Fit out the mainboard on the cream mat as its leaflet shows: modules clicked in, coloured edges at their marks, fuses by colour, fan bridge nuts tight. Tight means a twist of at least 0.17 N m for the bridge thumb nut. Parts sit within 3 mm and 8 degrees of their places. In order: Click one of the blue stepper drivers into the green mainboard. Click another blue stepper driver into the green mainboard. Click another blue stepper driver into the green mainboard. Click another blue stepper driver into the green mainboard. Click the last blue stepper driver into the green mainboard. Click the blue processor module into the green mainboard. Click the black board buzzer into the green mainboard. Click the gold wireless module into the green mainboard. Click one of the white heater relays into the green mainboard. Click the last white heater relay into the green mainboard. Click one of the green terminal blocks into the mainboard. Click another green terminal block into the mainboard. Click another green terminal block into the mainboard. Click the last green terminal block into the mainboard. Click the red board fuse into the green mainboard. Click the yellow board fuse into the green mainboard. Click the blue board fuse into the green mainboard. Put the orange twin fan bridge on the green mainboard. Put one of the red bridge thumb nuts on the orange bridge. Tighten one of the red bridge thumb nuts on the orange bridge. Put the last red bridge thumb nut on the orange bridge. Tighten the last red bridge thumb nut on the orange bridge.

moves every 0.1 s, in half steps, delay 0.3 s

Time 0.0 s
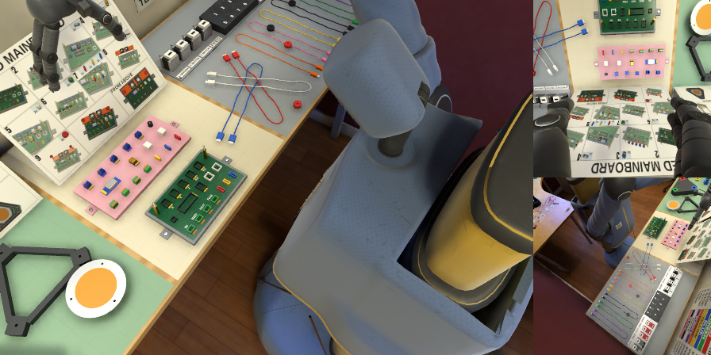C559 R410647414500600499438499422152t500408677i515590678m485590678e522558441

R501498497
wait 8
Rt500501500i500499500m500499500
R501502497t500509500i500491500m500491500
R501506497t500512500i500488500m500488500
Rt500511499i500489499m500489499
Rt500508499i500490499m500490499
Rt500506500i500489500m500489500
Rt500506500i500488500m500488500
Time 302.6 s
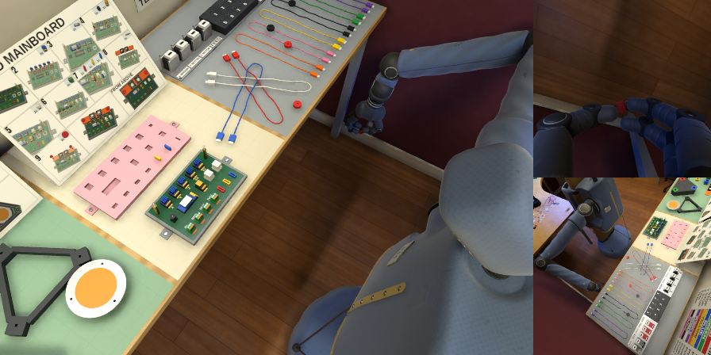C559 R608822503493600504404493526007t500483658i515516660m485509659e698676463

R485406450492496510500
R484406451490496511500
R482408452490498514500e537500465
R480408453489498516500e539504461
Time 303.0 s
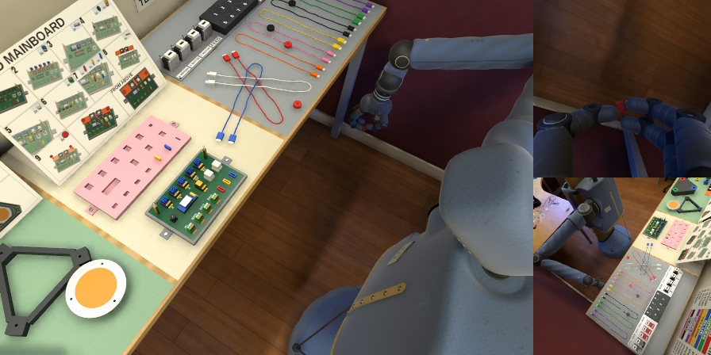C559 R605802492488599501404489524007t500483658i515516660m485509659e708674455

R479406452488496519500e541506463
R478406453488494519500e535506466
R473408453487494520500e529504468
R470410453485494521500e526508474
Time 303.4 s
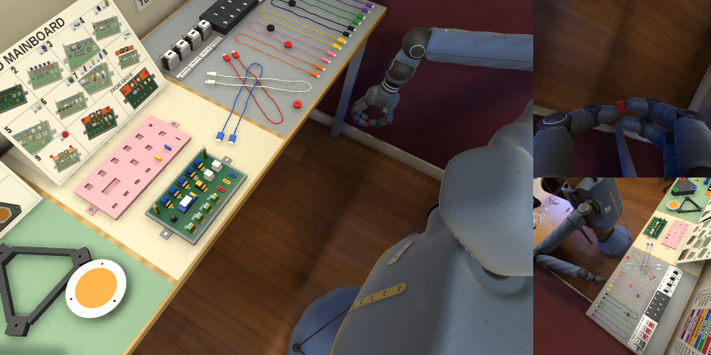C559 R601783482479598495405480523007t500483658i515516660m485509659e717674447

R469410451485494521500e524508474
R468412452485492521500e517512475
R465412451486490523500e516514481
R461412453486490523500
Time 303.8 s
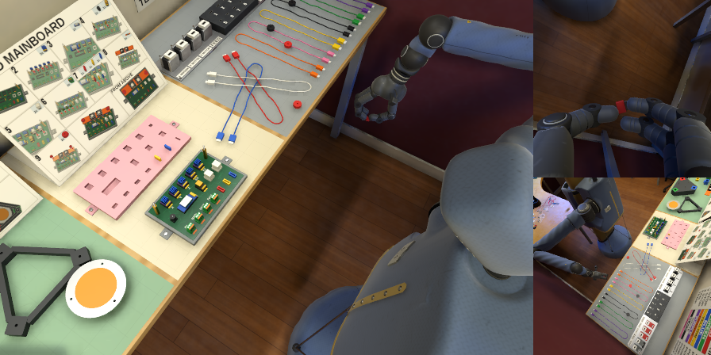C559 R595763472465593487407468521007t500483658i515516660m485509659e723675440

R459416453485488521500
R454416453485486521500t500502499i500495497
R450418454487484520500e490508514
R445420454488484519500e483510522
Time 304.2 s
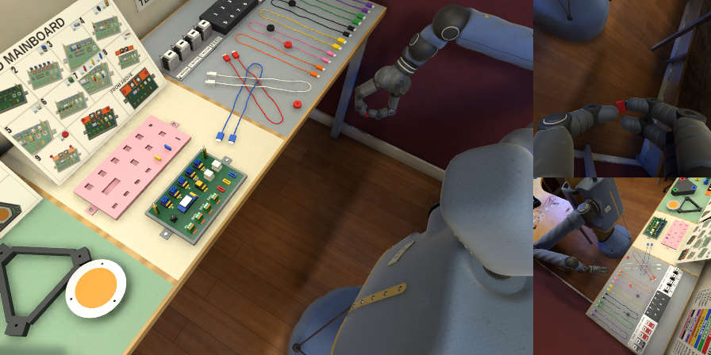C559 R587745461453585477412456519007t500483658i515516660m485509659e727678436

R437422457491482515500e468504539
R432426460491482513500
R426430461494482509500
R422436462496482505500
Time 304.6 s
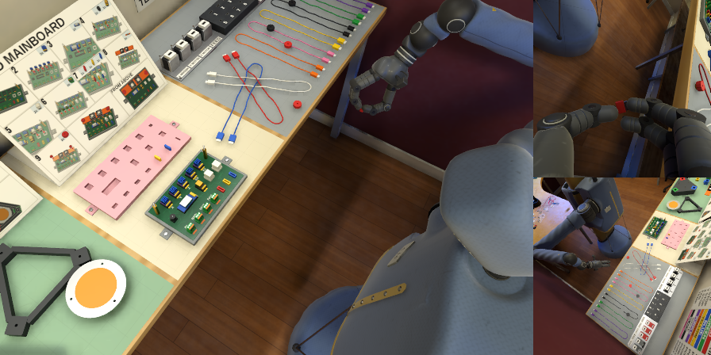C559 R577728452445576466417446514007t500483659i515516660m485509659e725679439

R417440465500482500500
R413442467502484496500
R411446466506486494500
R410452469508488490500
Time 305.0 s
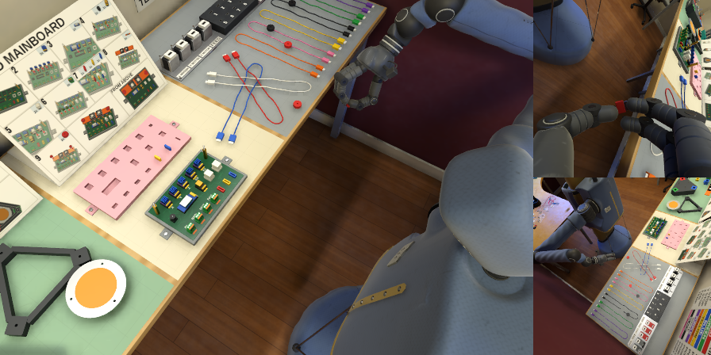C559 R561714443446571456419441505007t500483659i515516660m485509659e712676451

R410458473511492488500
R411464475513494487500e366452560
R415470478517498485500e365446551
R418474483518500484500e363442541
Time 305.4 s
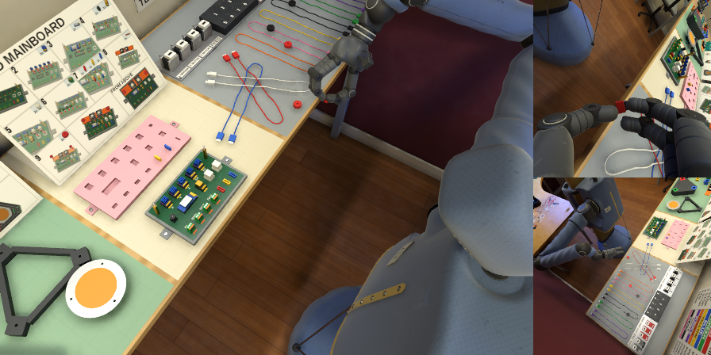C559 R543703437454576453416446494007t500483659i515516660m485509659e687669470

R418480485520502483500e363430529
R415484489520506483500e367414514
R414486490522508482500e374400503
R414492495522512482500e379388488
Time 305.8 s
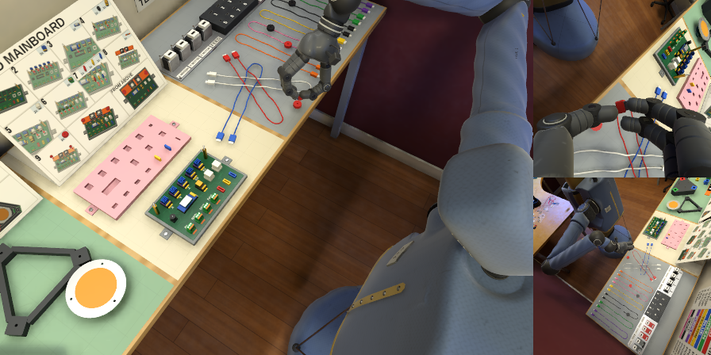C559 R524697433465585460411457487007t500483659i515516660m485509659e657657482

R414498497523514483500e382388477
R409502502524516485500e377406473
R404508505524518485500e366430470
R398514507522520486500e365440464
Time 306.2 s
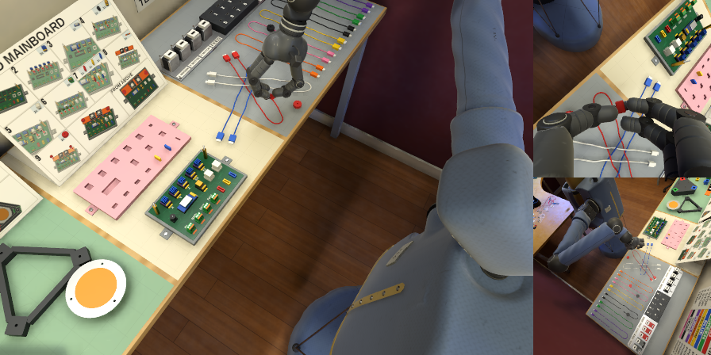C559 R506696432476594474405472486007t500483659i515516660m485509659e629636483

R395516506517522489500e377426450
R395516506512524493500e395414438
R401518508507526496500e409418434
R411522508502524499500e426444445
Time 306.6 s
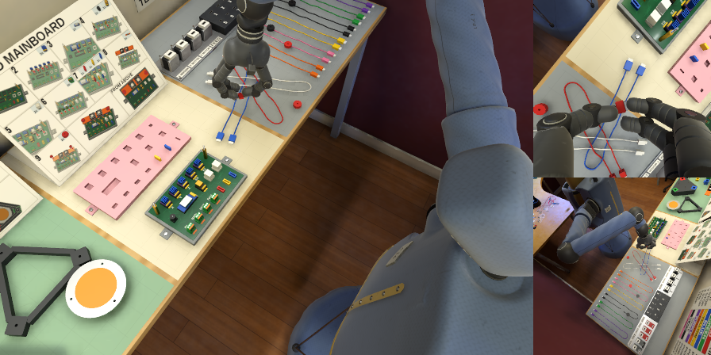C559 R486698434486599492401486495007t500483659i515516660m485509659e600618476

R433524509497520502500e448484473
R455534507495514503500e469518500
R476548503e481536514
R488556500499502503500e487538517
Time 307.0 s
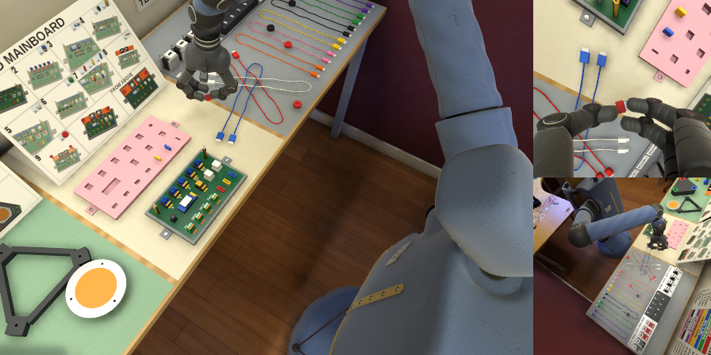C559 R465702436491600499401491512007t500483659i515516660m485509659e579601462

R496544498e493530516
R499528498e497520511
hold
Rt500504498i500496499m500499500
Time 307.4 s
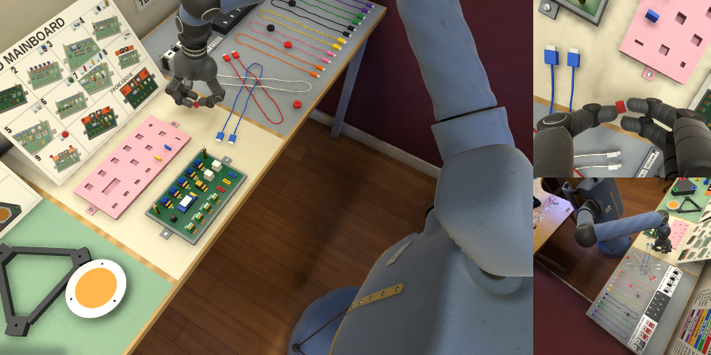C559 R458712438490599497402491518007t500483659i515516660m485509659e573605462

R501496497
hold
hold
hold
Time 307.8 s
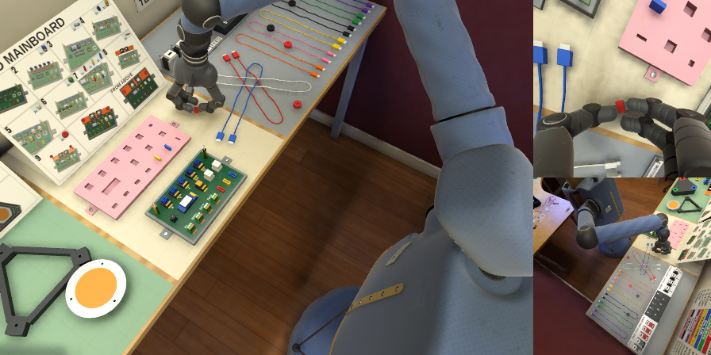C559 R458716438489599497402490518007t500483659i515515659m485508659e572607463

R500498496
hold
hold
hold
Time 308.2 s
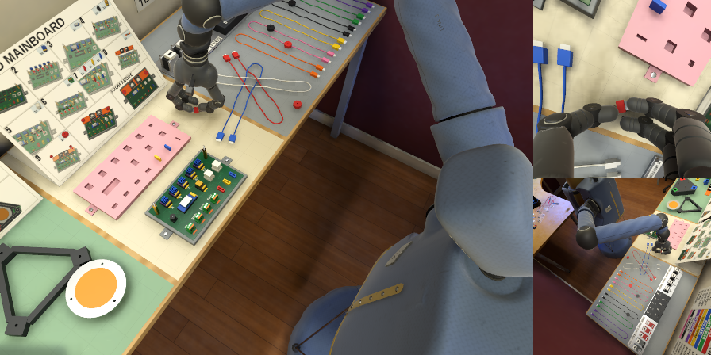C559 R458716438489599497402490518006t500483659i515516660m485508659e572607463

R501506497501500490500
R499512498503500482500
R495516496504500483500
R498512497504500491500
R503508498
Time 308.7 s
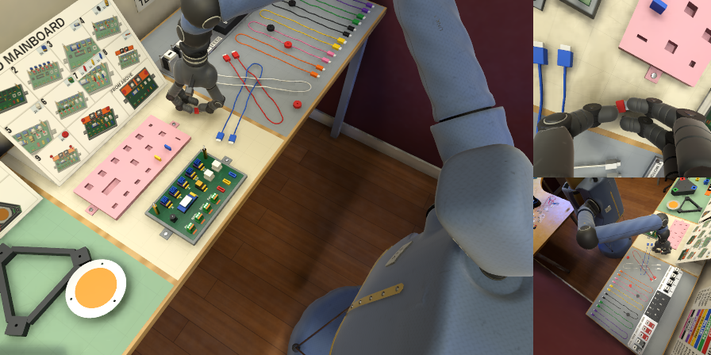C559 R458717437492600497402492518006t500483659i515516660m485508659e570607463

R502502499t500502499i500496498
Rt500501500i500499500
Rt500499500i500501500m500501500
Rt500498500i500503500m500503500
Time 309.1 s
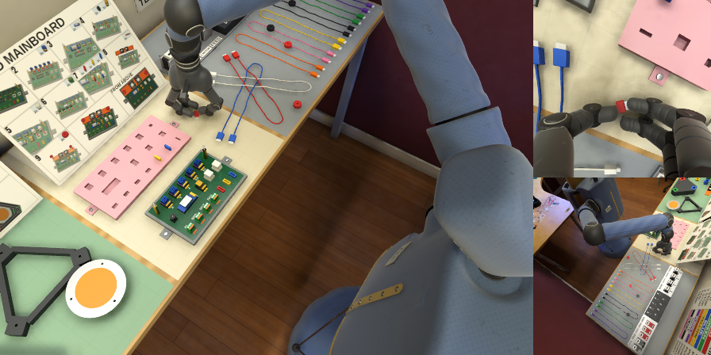C559 R458720437500600499402500518006t500483659i515516660m485508659e563607459

R501500497t500496500i500504500m500504500
Rt500495500i500505500m500505500
Rt500492501i500508500m500511501
Rt500492501i500508500m500510501
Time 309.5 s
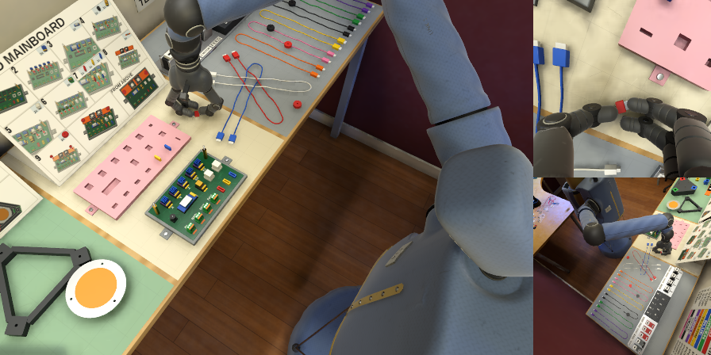C559 R458720437500600499402500518008t500482658i515517660m485509659e563607459

Ri500506501
Rt500496501
hold
R501490497i500501501
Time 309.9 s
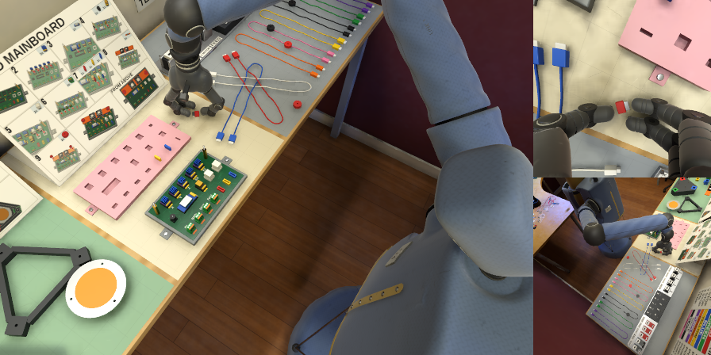C559 R458720437500600499402500518023t500476658i515524660m485518659e563607459

R501482497500498500500t500502500
R501478497500482500500t500505499i500498499m500499500
R503480498500462500500t500506498i500497498m500498499e500482488
R503484498500440500500t500501500i500499500m500501500e500478486
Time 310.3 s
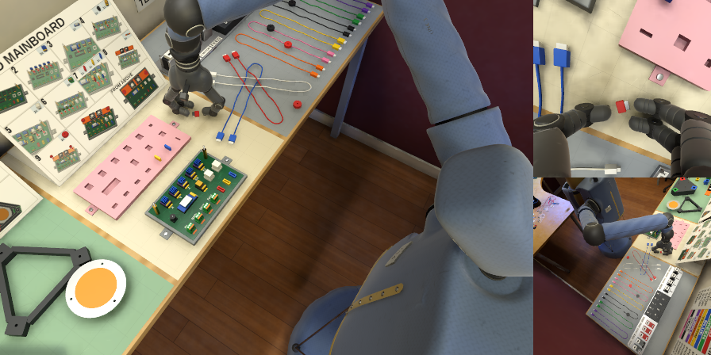C559 R458719437500600499402500518029t500472659i515526660m485521660e563607459

R502486496500422500500t500501500i500499500m500499500e500478486
R504490495500412500500t500499501i500498501m500502501e499478487
R504492495500408500500i500499500m500499500e500476486
R505492497500408500500i500498501m500501501e501476483
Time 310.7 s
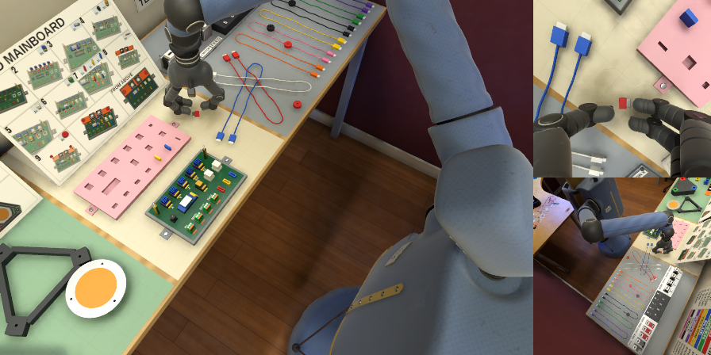C559 R458716437500600499401500485023t500477658i515525660m485521659e564603457

R504494495501408502500i500498500e501478483
R504494495501406502500
R504494495500406500500e498476482
R503494498500406500500
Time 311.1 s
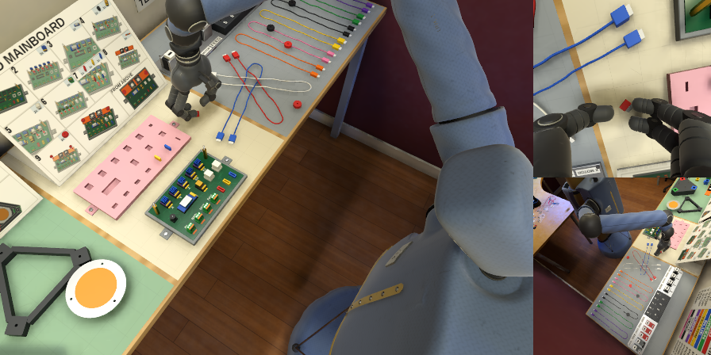C559 R459715437500600498432499426023t500477658i515523660m485521660e565597453

R503494498501410502500
R504498495501418502500e500508507
R502498496500430500500e500534526
R502500499500450500500
